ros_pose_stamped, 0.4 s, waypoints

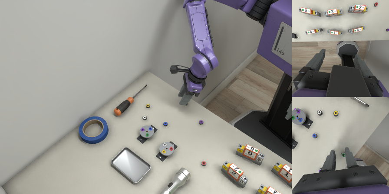R 518 -176 48, 29 -18 -94, -53 -85 0, 31. L 397 231 230, 0 0 -100, 0 -100 0, 94. Camera 1011 392 985, -31 -55 -78, -83 56 -6
right_pose: {position: {x: 0.5180, y: -0.1757, z: 0.0477}, orientation: {x: 0.947, y: -0.272, z: 0.166, w: 0.045}}
right_gripper: {position: 0.0315}
left_pose: {position: {x: 0.3974, y: 0.2305, z: 0.2295}, orientation: {x: 1.000, y: 0.000, z: 0.001, w: 0.001}}
left_gripper: {position: 0.0940}

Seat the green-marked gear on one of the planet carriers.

right_pose: {position: {x: 0.5082, y: -0.1776, z: 0.0154}, orientation: {x: 0.951, y: -0.256, z: 0.169, w: 0.043}}
left_pose: {position: {x: 0.3978, y: 0.2307, z: 0.2294}, orientation: {x: 1.000, y: 0.000, z: 0.001, w: 0.001}}
